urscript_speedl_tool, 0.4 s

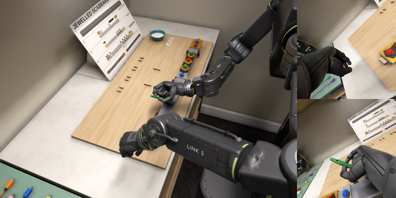R 10 627 613, -75 29 -59, -63 -5 77, 3, tips 16 27 91, 16 48 92, 5 38 53, -9 36 47, -18 35 42. L -59 617 382, 0 100 0, 93 0 -37, 4, tips 13 -31 104, 20 -48 105, 5 -48 105, -8 -34 55, -18 -33 49. Base. Camera 744, -2 71 70, 100 3 0

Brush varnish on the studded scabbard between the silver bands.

speedl(in_tool([0.028, -0.052, 0.090, 0.00, 0.00, 0.00]), a=5) # right
rq_move(253) # right
set_thumb([0.000, 0.000, 0.000]) # right
set_index([0.000, 0.000, 0.000]) # right
set_middle([0.000, 0.000, 0.000]) # right
set_ring([0.000, 0.000, 0.000]) # right
set_little([0.000, 0.000, 0.000]) # right
speedl(in_tool([0.000, 0.000, 0.000, 0.00, 0.00, 0.00]), a=5) # left
rq_move(243) # left
set_thumb([0.000, 0.000, 0.000]) # left
set_index([0.000, 0.000, 0.000]) # left
set_middle([0.000, 0.000, 0.000]) # left
set_ring([0.000, 0.000, 0.000]) # left
set_little([0.000, 0.000, 0.000]) # left
set_base([0.000, 0.000, 0.000])
